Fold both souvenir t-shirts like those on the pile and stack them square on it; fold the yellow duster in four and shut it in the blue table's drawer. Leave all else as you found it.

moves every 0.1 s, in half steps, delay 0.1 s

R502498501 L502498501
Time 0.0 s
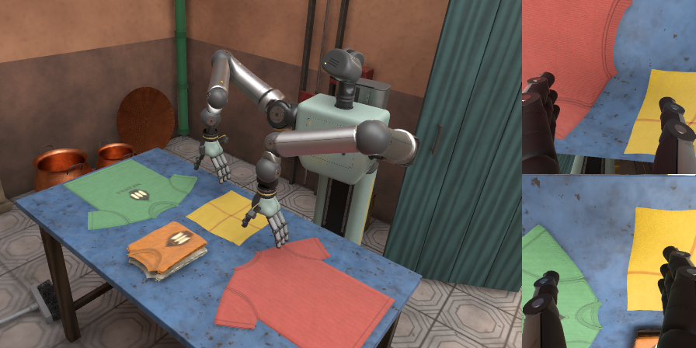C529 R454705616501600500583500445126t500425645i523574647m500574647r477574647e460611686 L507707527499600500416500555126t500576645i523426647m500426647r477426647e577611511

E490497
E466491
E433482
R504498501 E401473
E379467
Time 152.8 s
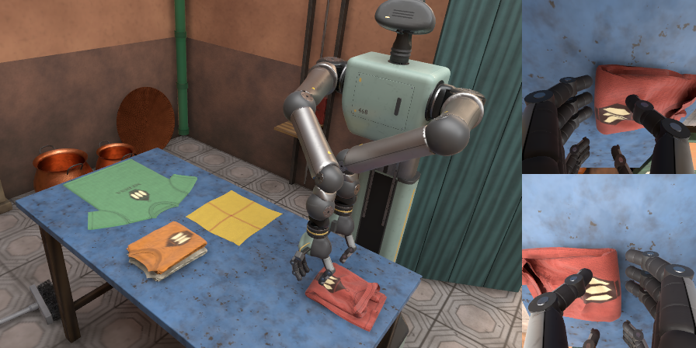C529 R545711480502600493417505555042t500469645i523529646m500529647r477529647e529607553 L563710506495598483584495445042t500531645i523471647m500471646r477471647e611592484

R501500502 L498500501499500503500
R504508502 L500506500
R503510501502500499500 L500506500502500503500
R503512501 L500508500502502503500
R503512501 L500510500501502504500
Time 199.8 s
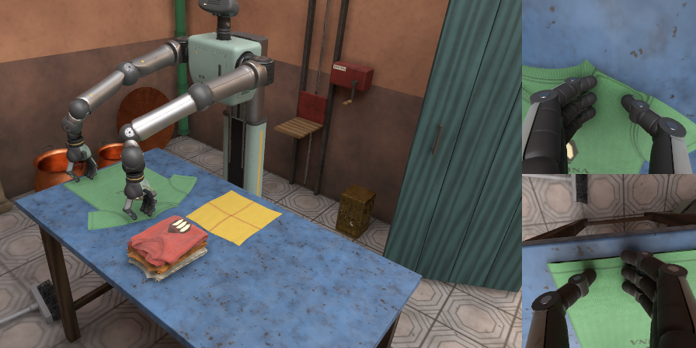C529 R321725627502600502562497578029t500475645i523522647m500522647r477523647e358630687 L395723566502600502438502422029t500524645i523477647m500477646r477477646e445626617

Rt500504500i500495500m500494500r500495500 Lt500496500i500505500m500504500r500505500
Rt500504500i500495500m500494499r500495500 Lt500496500i500505500m500504500r500505500
Rt500504500i500495500m500494499r500495500 Lt500496500i500505500m500505500r500505500
Rt500504500i500495500m500494500r500495500 Lt500496500i500505500r500505500
Rt500504500i500495500r500495500 Lt500496501i500505500m500504500r500505500
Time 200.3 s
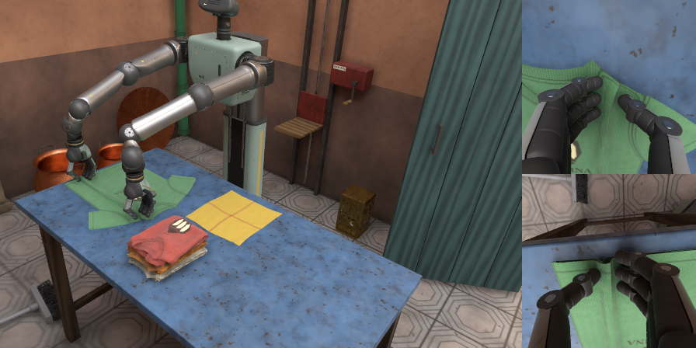C529 R321725627502600502562497578016t500481644i523515647m500514646r477516647e358630687 L394723566502600502438502422019t500520644i523484647m500484646r477484647e445626617

R505502508t500504500i500495500m500495500r500495500 Li500505500m500505500r500505500
Rt500504501i500495500m500494500r500495500 Lt500496501i500505500r500505500
Rt500504501i500495500m500494500r500495500 Lt500496500i500505500m500505500r500505500
Rt500504500i500495500m500494500r500495500 Lt500495500i500506500m500505500r500505500
Rt500505500i500495500m500494500r500495500 Lt500495500i500506500m500505500r500505500
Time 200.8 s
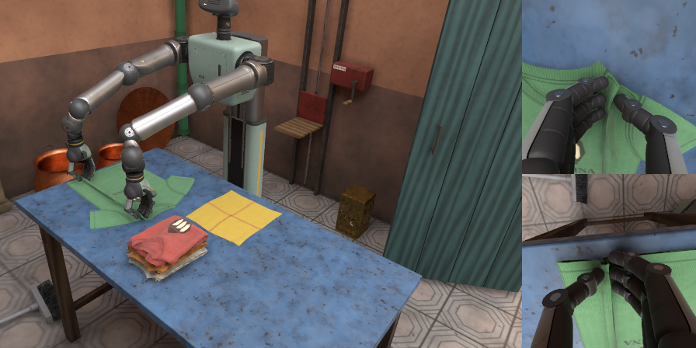C529 R321725627502600503562497578004t500486645i523508647m500507647r477509647e358630687 L395723566502600502438503422008t500515645i523491647m500490647r477490647e445626617

Rt500505500i500495500m500493500r500495500 Li500506500m500505500r500505500
Rt500506500i500494500m500494499r500494500 Lt500496501i500506500m500505500r500506500
Rt500502499i500499499m500496498r500499499 Lt500500501m500506499r500506499
Rt500508497i500497499m500493497r500497499 Lm500507499r500505499
Rt500512495i500495498m500490496r500495498 Lt500497499i500502499m500503499r500502499
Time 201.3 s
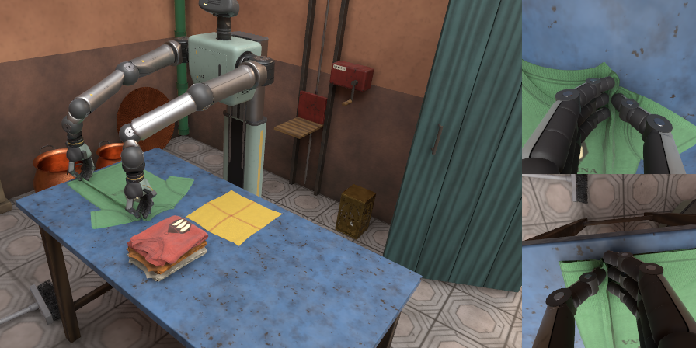C529 R321725627502600502562497578001t500487646i523503646m500505648r477503647e358630687 L395723567502600502438503422002t500512646i523498647m500493648r477497647e445626617

Rt500514494i500494498m500489496r500494498 Lt500492497i500504498m500505498r500503499
Lt500488495i500506497m500507497r500505498
Lt500487494i500506497m500508496r500506497
Lt500488495
hold
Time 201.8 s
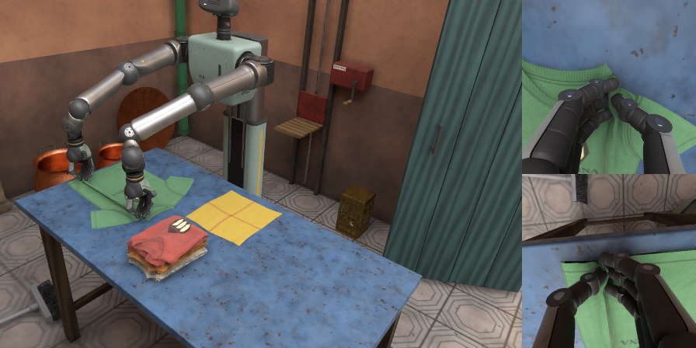C529 R321725627502600502562497578000t500488646i523497645m500506648r477499645e358630687 L395723567502600502438503422001t500511645i523503645m500492647r477499646e444626617

Lm500509497
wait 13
R507500510 L510502508500500500500
R505492511498500501500 L512494507498500501500
R505486511497500502500 L512486507
R505478511495500503500 L510478508497500502500
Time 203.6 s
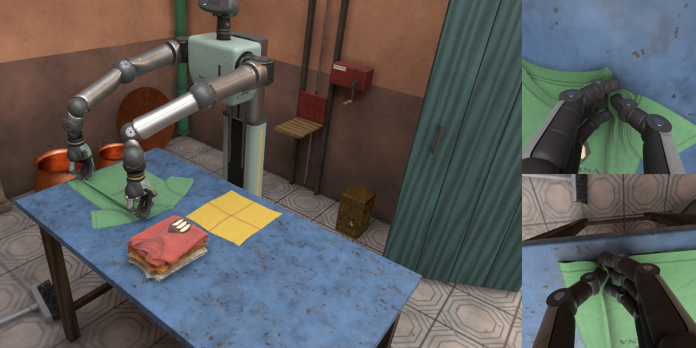C529 R321724627502600502562498578000t500489645i523497645m500506649r477499645e355628689 L395723567501600502438502422001t500510645i523504644m500492648r477500645e447624615

R504474514 L509474506495500503500
R506474513497502502500 L510472505
R507474507495502503500 L509474506497500502500
R504474507495500503500 L506472506495500503500
R505472508495500503500 L508470504496500505500
